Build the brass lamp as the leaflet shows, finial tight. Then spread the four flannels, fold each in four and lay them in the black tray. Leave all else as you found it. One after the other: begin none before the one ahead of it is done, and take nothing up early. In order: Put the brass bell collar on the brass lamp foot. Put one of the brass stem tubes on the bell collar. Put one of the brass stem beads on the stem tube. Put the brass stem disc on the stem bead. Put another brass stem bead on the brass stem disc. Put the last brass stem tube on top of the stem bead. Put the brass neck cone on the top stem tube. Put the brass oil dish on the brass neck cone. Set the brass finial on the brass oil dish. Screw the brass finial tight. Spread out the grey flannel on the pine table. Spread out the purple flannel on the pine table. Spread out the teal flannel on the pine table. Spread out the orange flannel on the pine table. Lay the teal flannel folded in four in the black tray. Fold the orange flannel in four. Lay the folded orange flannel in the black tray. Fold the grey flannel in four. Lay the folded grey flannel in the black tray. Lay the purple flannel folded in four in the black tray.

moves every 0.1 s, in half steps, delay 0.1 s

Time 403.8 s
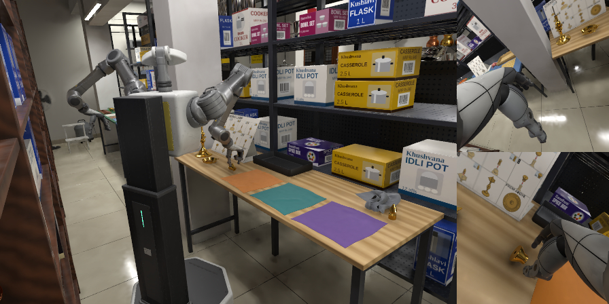C516 R500638656495600507581500559030t513519634i516582635m507547580r489543571e513510647 L296583684500600500445500416104t509510633i525388635m507387635r489387631e339482689

R496496506482500488500e472486507
R496496506483500490500e490498502
R495496504482500488500e504506500
R495498504482500488500e509516501
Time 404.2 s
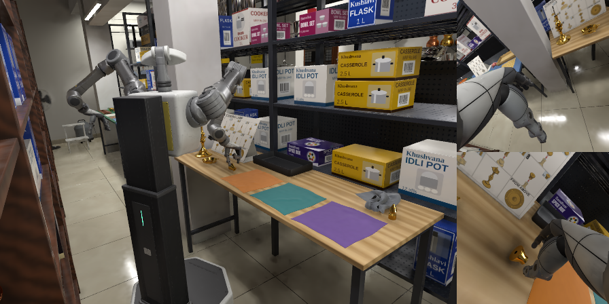C516 R500637657505600493581500558030t513519634i516582635m507547580r489543571e509509648 L296583684500600500445500416104t509510633i525388635m507387635r489387631e340482689

R496500506485500489500e512520502
R495504504487500490500e512524504
R496510501491500493500
R498518501495500498500e509530505
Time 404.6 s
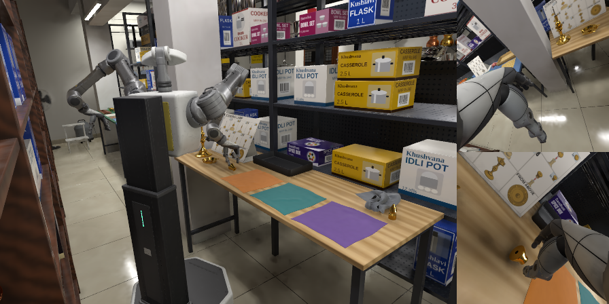C516 R499637658513597482581500558030t513519634i516582635m507547580r489543571e511514649 L296583684500600500445500416104t509510633i525388635m507387635r489387631e340482689

R501522497e520536503
R503524497
R501524497
R499518498e503528503
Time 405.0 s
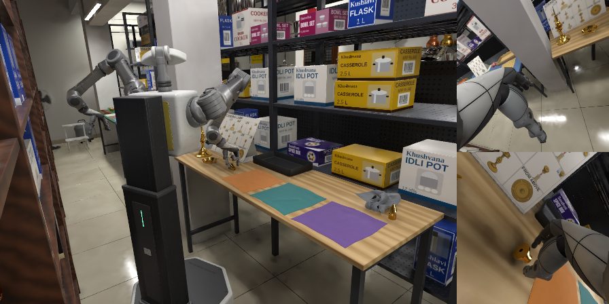C516 R499643658514597480581501558030t513519634i516582635m507547580r489543571e513520650 L296583684500600500445500416104t509510633i525388635m507387635r489387631e339482689

R499510498e514520499
R501504497
hold
R501500497
